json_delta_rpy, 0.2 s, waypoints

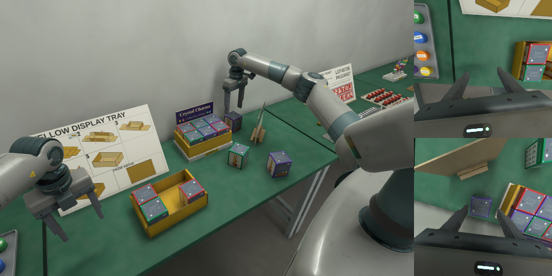R 723 -501 933, -1 1 -100, 5 100 1, 86. L 591 302 947, 0 0 -100, -2 -100 0, 84. Base. Camera 114 292 1503, 56 -56 -61, -70 -71 0

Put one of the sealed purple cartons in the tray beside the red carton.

{"right": {"position": {"x": 3.2, "y": -4.7, "z": 0.1}, "rotation": {"roll": -0.6, "pitch": -0.4, "yaw": 0.0}}, "left": {"position": {"x": -0.4, "y": 0.0, "z": 0.2}, "rotation": {"roll": -0.1, "pitch": 0.0, "yaw": 0.0}}}
